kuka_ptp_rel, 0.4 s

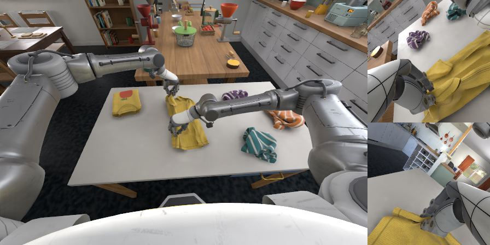R joints 64 51 -84 122 88 -25 -24, 475 8 863, -3 27 -96, -11 96 27, 0, tips 17 39 135, 26 52 135, 6 54 136, -11 51 132. L joints 83 37 -80 82 101 -55 -24, 702 22 937, -1 16 -99, -14 98 15, 0, tips 18 -46 132, 26 -61 135, 6 -60 134, -11 -55 132. Torso joints 723. Base. Camera 131 -7 1413, 60 -5 -80, -9 -100 0

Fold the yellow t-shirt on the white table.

R: PTP_REL {A1 4.27, A2 -4.92, A3 -2.31, A4 0.19, A5 -11.85, A6 -6.64, A7 16.04}
L: PTP_REL {A1 -5.67, A2 9.00, A3 6.07, A4 5.63, A5 5.27, A6 4.11, A7 -7.84}
L: SET_thumb({thumb_x 0.0, thumb_y -0.2, thumb_z -0.9})
